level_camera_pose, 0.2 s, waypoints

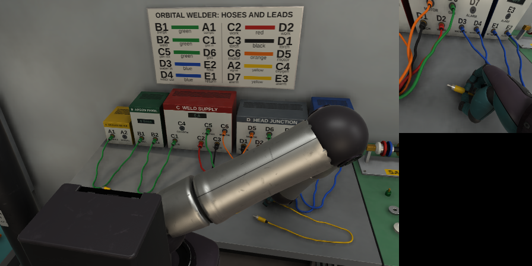R 192 763 792, -31 91 27, 66 0 75, 0, tips 18 36 106, 19 56 108, 6 43 69, -10 40 61, -21 40 55. Base. Camera 761, -3 53 85, 100 5 0
R548691448469591527566500575000t500500500i500500500m500500500r500500500l500500500 B500500500

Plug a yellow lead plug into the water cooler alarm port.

R548686448469591526565500576000t500503498i500497498m500500498r500500498l500500499
